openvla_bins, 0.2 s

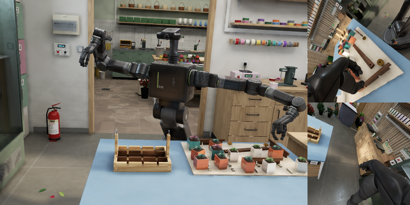R -410 -250 1823, -5 97 25, -47 20 -86, 96, tips 15 -12 123, 21 106 124, 4 106 125, -13 107 122, -28 104 102. L 718 202 1596, -3 100 1, 99 3 12, 18, tips 15 -30 124, 24 -63 125, 7 -64 126, -10 -40 66, -21 -39 60. Base. Camera 657, 5 -97 -26

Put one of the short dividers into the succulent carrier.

128 128 128 128 128 128 255 128 128 128 128 128 128 128 128 128 128 128 128 128 128 128 131 140 133 128 128 128 48 128 128 128 128 128 128 128 128 128 128 128 128 128 128 128 128 128 128
